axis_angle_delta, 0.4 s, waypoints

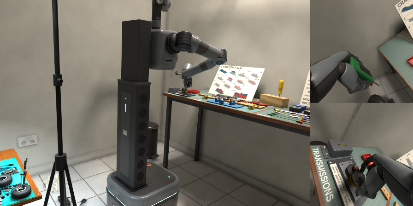R 520 103 847, 6 4 -100, 85 52 8, 12, tips 17 27 107, 26 66 109, 6 44 75, -13 40 67. L 646 401 1072, 0 0 -100, -100 -8 0, 36, tips 16 -18 123, 26 -70 124, 6 -70 125, -16 -87 121. Base. Camera -980 -1182 1135, 65 73 -21, 75 -66 5

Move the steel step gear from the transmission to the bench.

right position: 0.0 0.0 0.0; gripper: 0.5; thumb: 0.0 0.4 0.0; index: 0.0 -0.5 0.0; middle: 0.0 0.0 -0.1; ring: 0.0 0.0 0.0
left position: 0.0 0.0 0.1; gripper: 2.1; thumb: 0.6 -3.7 -1.2; index: -0.2 2.4 -0.8; middle: 0.0 1.5 -0.6; ring: 0.0 0.0 0.0
base: 0.0 0.0 0.0
